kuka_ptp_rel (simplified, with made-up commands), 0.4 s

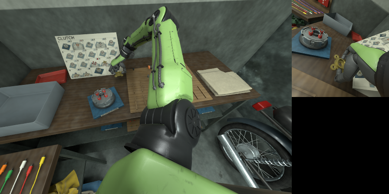R joints -45 115 69 50 93, 486 -501 87, -2 11 -99, 83 56 5, 24, tips 16 20 107, 16 73 108, 6 45 63, -10 42 56. Torso joints 640. Base. Head -66 52. Camera 81 -69 538, 25 -56 -79, -91 -41 0

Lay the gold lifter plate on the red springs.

PTP_REL {A1 3.82, A2 6.27, A3 14.79, A4 -8.74, A5 0.14}
GRIP(8.6)
SET_torso({t1 1.7})
